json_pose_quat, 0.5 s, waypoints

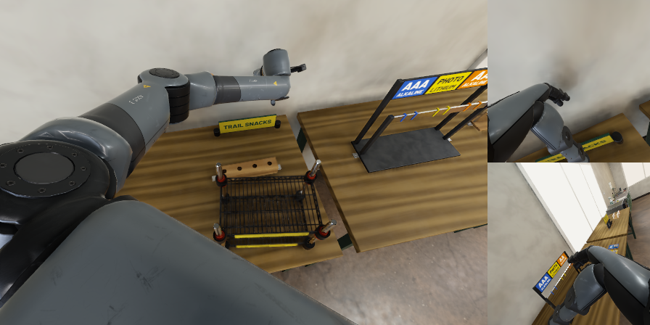R 476 -436 519, 52 76 -38, 82 -57 0, 96, tips 17 -13 122, 29 106 123, 6 107 125, -18 107 121. L 757 275 202, 6 -5 -100, -68 -74 -1, 96, tips 17 13 122, 29 -106 123, 6 -107 124, -13 -40 67. Base. Camera 118 32 780, 46 25 -85, 47 -88 0
{"right": {"position": [0.476, -0.436, 0.519], "rotation": [0.260, -0.734, -0.387, -0.494], "gripper": 0.096, "thumb": [0.017, -0.013, 0.122], "index": [0.029, 0.106, 0.123], "middle": [0.006, 0.107, 0.125], "ring": [-0.018, 0.107, 0.121]}, "left": {"position": [0.757, 0.275, 0.202], "rotation": [0.010, 0.931, -0.364, 0.038], "gripper": 0.096, "thumb": [0.017, 0.013, 0.122], "index": [0.029, -0.106, 0.123], "middle": [0.006, -0.107, 0.124], "ring": [-0.013, -0.040, 0.067]}, "base": [0.000, 0.000, 0.000]}

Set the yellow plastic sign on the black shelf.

{"right": {"position": [0.470, -0.436, 0.521], "rotation": [0.259, -0.733, -0.387, -0.496], "index": [0.029, 0.106, 0.124], "middle": [0.006, 0.106, 0.125], "ring": [-0.018, 0.106, 0.122]}, "left": {"position": [0.753, 0.275, 0.206], "rotation": [0.009, 0.931, -0.364, 0.041], "index": [0.029, -0.106, 0.124]}, "base": [-0.001, 0.000, 0.000]}
